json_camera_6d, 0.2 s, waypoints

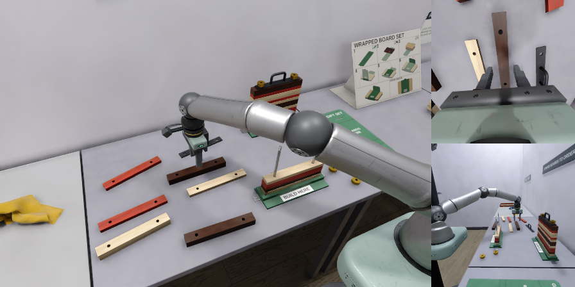R -69 52 978, 1 74 68, -41 -61 67, 46. Camera 777, -1 -74 -68
{"arm": {"position": [-0.069, 0.052, 0.978], "rotation": [-0.912, 0.282, -0.299, -0.411, -0.613, 0.675], "gripper": 0.046}}

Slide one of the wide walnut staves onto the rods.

{"arm": {"position": [-0.069, 0.053, 0.980], "rotation": [-0.912, 0.282, -0.299, -0.411, -0.613, 0.675], "gripper": 0.046}}
